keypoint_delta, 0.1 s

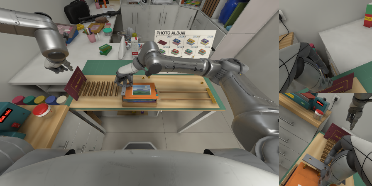R -86 417 336, -13 99 -10, -99 -13 1, 6, tips 17 36 122, 18 67 124, 7 48 68, -11 47 60. L -412 362 419, 1 93 38, 100 -1 -1, 4, tips 16 -36 134, 17 -65 135, 7 -47 80, -11 -43 71. Base. Head 0 55. Camera 541, 0 82 57, 100 0 0

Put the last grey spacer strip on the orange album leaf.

R500500500494498500505500500t500506498i501493497m500500500r500500500 L500507500502501501493501500t500500499i500500500m500500500r500500500 B500500500 E500500
